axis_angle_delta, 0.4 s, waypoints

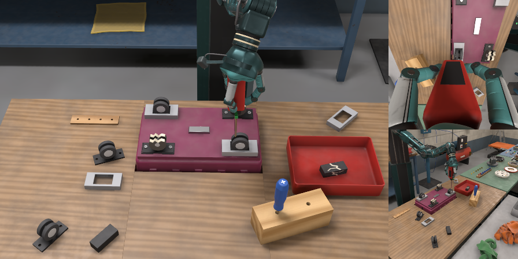R 600 288 265, 0 0 -100, -99 12 0, 34, tips 0 -30 151, 25 15 151, -15 9 150. Base. Camera 1477 553 1096, -64 -28 -72, -40 92 -1

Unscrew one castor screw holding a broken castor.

position: 0.0 0.0 0.0; rotation: -0.93 -0.19 0.31 0.1; gripper: 3.1; thumb: 0.0 4.3 -2.8; index: -4.8 -2.9 -4.6; middle: 4.3 -2.5 -4.7
base: -1.8 0.2 -11.1
